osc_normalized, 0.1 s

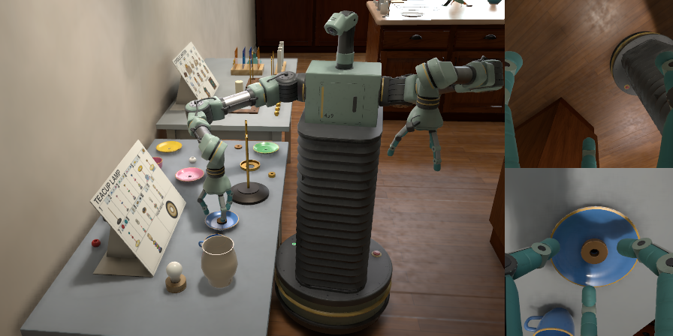R 498 -375 788, 0 1 -100, -8 100 1, 69, tips 0 -43 147, 37 21 147, -36 21 147. L 503 258 1071, 0 0 -100, 0 -100 0, 142, tips 0 82 147, 71 -41 147, -71 -41 147. Base. Camera 1844 98 1704, -86 -22 -47, -24 97 -3

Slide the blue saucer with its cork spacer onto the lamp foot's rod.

[0.016, -0.039, 0.014, 0.005, 0.004, 0.106, -0.64, 0.000, -0.052, 0.004, 0.047, 0.026, 0.007, -0.049, 0.027, 0.004, 0.000, 0.000, 0.000, 0.000, 0.000, 0.000, -1.00, 0.000, 0.000, 0.000, 0.000, 0.000, 0.000, 0.000, 0.000, 0.000, 0.000, 0.000, 0.000]
